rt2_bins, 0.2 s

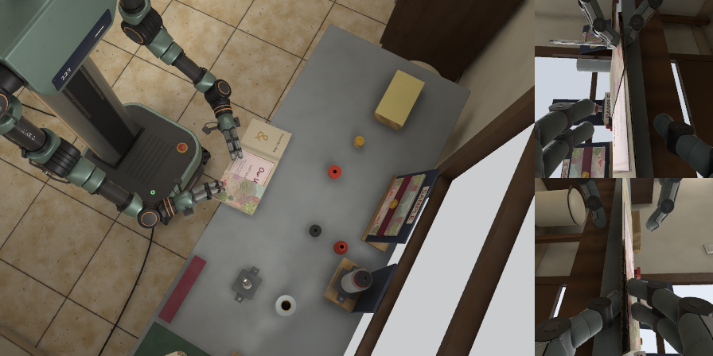R 500 -57 762, 62 78 -7, 4 6 100, 0, tips 0 -7 144, 12 10 147, -12 12 144. L 495 61 763, 72 -69 -9, -6 6 -100, 54, tips 0 36 145, 12 -35 147, -12 -35 147. Base. Camera 814 -322 2189, -13 25 -96, 87 49 1

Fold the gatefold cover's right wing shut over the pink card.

0 128 128 128 128 128 128 255 128 128 128 128 128 128 128 128 128 127 128 128 128 128 128 146 128 128 128 128 128 128 128 128 128 128 128 128
